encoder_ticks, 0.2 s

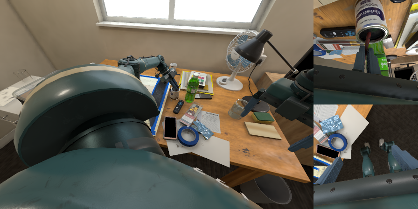R joints 95 2 -77 85 94 -103 84, 411 66 324, 0 0 -100, 0 -100 0, 110. L joints 57 63 -67 35 130 -75 63, 506 549 111, 38 -53 -76, 91 33 23, 7. Torso joints 405. Camera 70 70 585, 35 61 -71, 86 -50 0
3129,2073,1169,3013,3115,873,3000,110,2697,2761,1284,2444,3526,1199,2761,7,405

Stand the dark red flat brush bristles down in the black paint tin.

3129,2073,1169,3013,3115,873,3000,110,2697,2761,1284,2445,3527,1199,2761,7,405
